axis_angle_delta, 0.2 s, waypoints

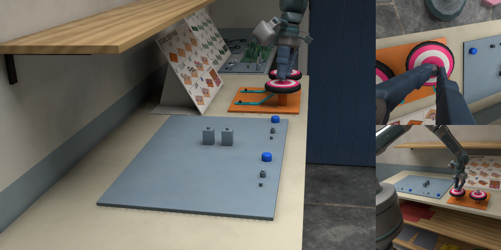R 311 -530 120, 20 16 -97, 72 65 26, 15. Base. Camera 818 1022 536, -10 -93 -34, -99 13 -5

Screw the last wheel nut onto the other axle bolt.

position: 0.1 -0.3 0.0; rotation: 0.00 0.00 -1.00 32.0; gripper: 0.0
base: 0.0 0.0 0.0
